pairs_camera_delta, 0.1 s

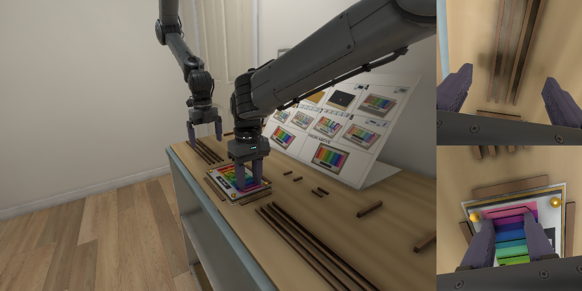R 83 97 568, 8 92 38, -90 22 -36, 40. L -44 -18 779, 8 92 38, 90 -23 37, 94. Base. Camera 348, -8 -92 -38

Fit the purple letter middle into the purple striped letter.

R: position x=+0 y=+0 z=+0 rotation rx=+0.0 ry=+0.4 rz=+0.2 grip=+15 | L: position x=+0 y=+0 z=+0 | base forward=+0 left=+0 turn_left=+0.0
